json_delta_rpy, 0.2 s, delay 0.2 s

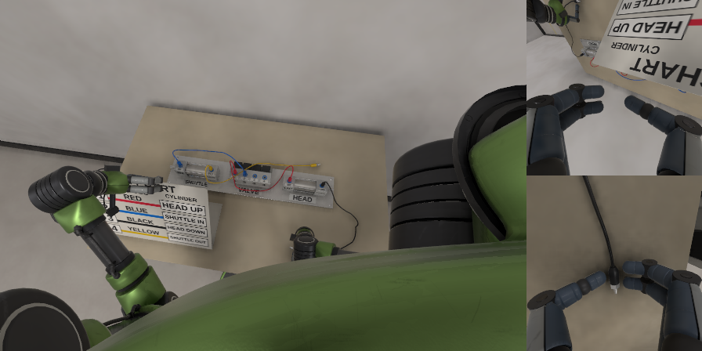R 147 -180 854, -14 9 -99, -82 55 17, 20, tips 0 -19 129, 12 19 130, -12 18 130. L 428 178 1180, 7 -72 -69, 62 57 -53, 25, tips 0 22 130, 12 -21 130, -12 -21 130. Base. Head -19 67. Camera 87 -19 1823, 38 -13 -92, -32 -95 0

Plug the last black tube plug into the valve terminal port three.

{"right": {"position": {"x": -0.1, "y": 0.1, "z": -1.1}, "grip": 0.06, "thumb": {"thumb_x": 0.0, "thumb_y": 2.2, "thumb_z": 0.4}, "index": {"index_x": 0.0, "index_y": -2.4, "index_z": 0.0}, "middle": {"middle_x": 0.0, "middle_y": -2.4, "middle_z": 0.0}}}
